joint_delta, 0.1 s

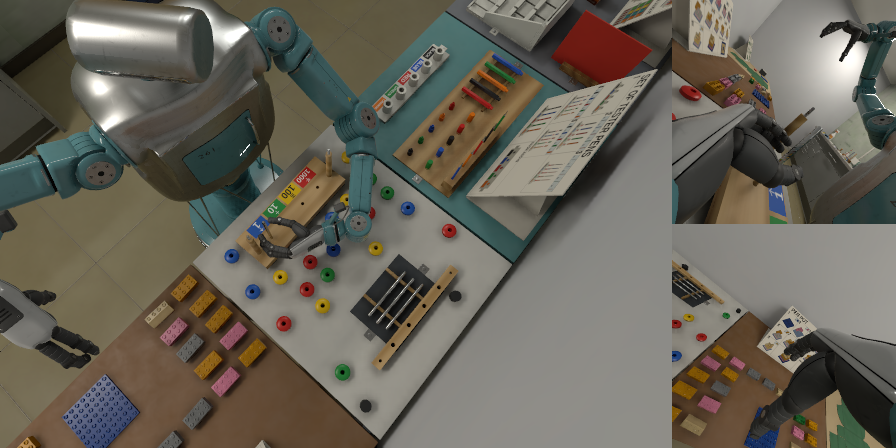R joints 30 114 25 105 113 -88 24, 393 -408 1218, 0 0 -100, 100 0 0, 96, tips 15 -12 123, 21 106 124, 4 106 125. L joints 60 18 -63 74 139 -73 -1, 386 -53 918, -93 -38 0, -38 93 0, 32, tips 15 -23 125, 21 -70 125, 4 -70 125. Torso joints 219. Base. Camera 709 -135 1882, -22 21 -95, 68 73 1

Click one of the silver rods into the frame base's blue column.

L510499502494500494506499t500500500i500500500m500500500
